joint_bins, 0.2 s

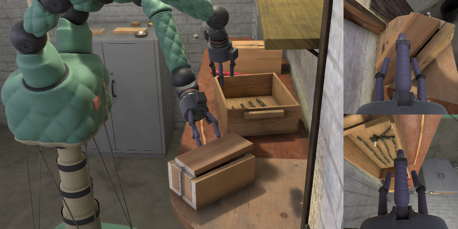R joints -12 47 19 63 -4 49 72, 648 22 213, 4 30 -95, -84 -50 -20, 60. L joints -24 68 17 69 -57 -26 3, 629 -310 142, 40 -79 -47, -92 -32 -23, 67. Torso joints 387. Camera 792 -1398 762, -21 87 -44, 98 21 -5

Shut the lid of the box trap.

128 127 128 129 128 128 128 150 132 114 136 141 134 122 117 168 128
